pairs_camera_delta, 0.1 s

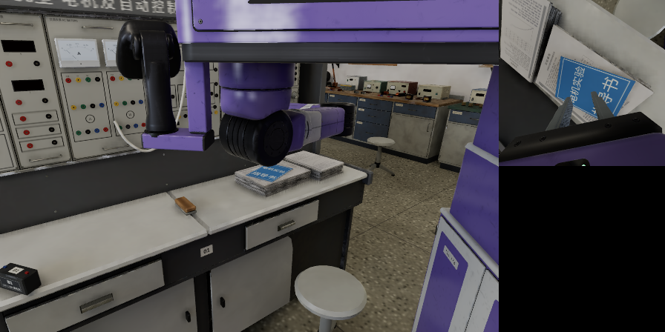R 96 -30 1394, 3 72 69, -7 69 -72, 44. Camera 582, 0 -94 -35

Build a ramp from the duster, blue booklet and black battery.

position x=+0 y=+29 z=+20 rotation rx=+0.3 ry=+0.0 rz=+0.1 grip=-2
